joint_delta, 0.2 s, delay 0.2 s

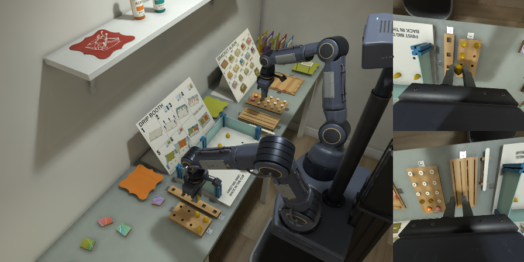R joints 2 20 -17 93 -15 63 -12, 447 -370 132, 0 0 -100, 0 100 0, 16. L joints 3 15 -8 104 -21 58 0, 418 322 117, 1 1 -100, 0 100 1, 20. Torso joints 470. Base. Camera 12 834 1097, 43 -58 -69, -83 -55 -6

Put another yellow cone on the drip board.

L380536543525486500678480 B500500500
